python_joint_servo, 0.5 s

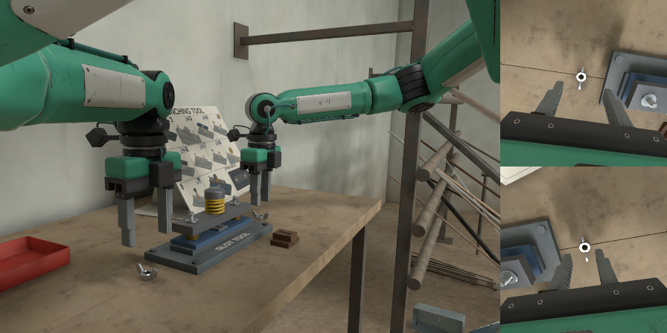R joints 59 29 -78 85 -116 83 -138, 616 -139 55, 1 1 -100, 21 -98 -1, 36. L joints 52 42 -71 103 61 -88 67, 542 206 77, 1 0 -100, 19 -98 0, 62. Torso joints 754. Base. Camera 41 507 274, 68 -72 -16, -73 -69 1
right.servo_j([1.034, 0.509, -1.361, 1.476, -2.031, 1.452, -2.406])
right.gripper.move(0.036)
left.servo_j([0.903, 0.733, -1.235, 1.795, 1.062, -1.538, 1.172])
left.gripper.move(0.062)
torso.move(0.754)
base.move(0.000, 0.000, 0.000)

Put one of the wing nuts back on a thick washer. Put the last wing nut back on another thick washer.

right.servo_j([1.035, 0.509, -1.361, 1.477, -2.031, 1.453, -2.406])
left.servo_j([0.870, 0.733, -1.243, 1.764, 1.034, -1.497, 1.173])
